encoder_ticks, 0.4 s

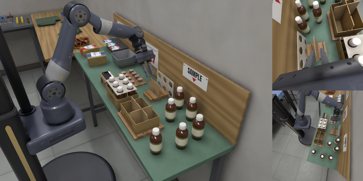R joints 5 36 77 -36 71 103, 539 -162 141, -4 -55 -83, -100 7 0, 20. Torso joints 420. Camera -135 -970 726, 49 68 -55, 79 -60 -5
2101,2460,2921,1642,2853,3218,20,420

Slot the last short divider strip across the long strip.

2083,2516,2839,1665,2925,3281,20,420
